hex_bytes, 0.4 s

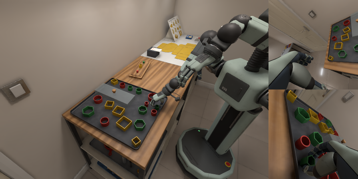R 151 668 646, -1 100 -1, -100 -1 -9, 25, tips 13 20 105, 20 57 105, 5 57 105, -9 34 55. L 229 323 462, 0 100 0, 94 0 35, 81, tips 13 10 103, 18 -89 104, 3 -89 105, -11 -90 102. Base. Camera 1547, 0 63 78, 100 0 0

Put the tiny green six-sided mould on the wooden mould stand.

8027FB7F7800800800E4C8058657E47F67F47F88017F47EC8008007E5800800800800800800000800800800800800800800800800800800800800800800
